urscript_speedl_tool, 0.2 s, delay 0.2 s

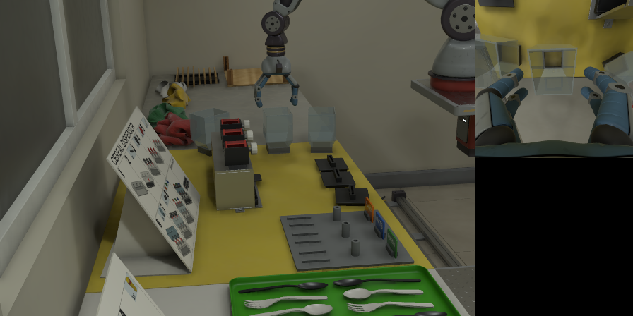R 109 480 1941, -1 100 0, -100 -1 -8, 95, tips 18 -56 147, 18 56 147, -18 56 147, -18 -55 147. Base. Camera 649, -1 33 95, 100 4 0

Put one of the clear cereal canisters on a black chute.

speedl(in_tool([-0.001, -0.006, 0.083, 0.00, 0.00, 0.00]), a=5)
rq_move(61)
set_thumb([0.000, 0.000, 0.000])
set_index([0.000, 0.000, 0.000])
set_middle([0.000, 0.000, 0.000])
set_ring([0.000, 0.000, 0.000])
set_base([0.000, 0.000, 0.00])
